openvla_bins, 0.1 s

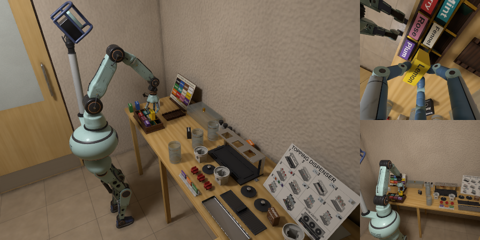R -211 -65 1987, -6 88 47, 89 -17 42, 29, tips 0 -29 147, 15 12 144, -16 12 144. Base. Camera 1130, -5 -85 -53

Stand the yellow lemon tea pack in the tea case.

128 128 128 129 127 128 26 128 128 128 128 128 128 128 128 128 128 128 128
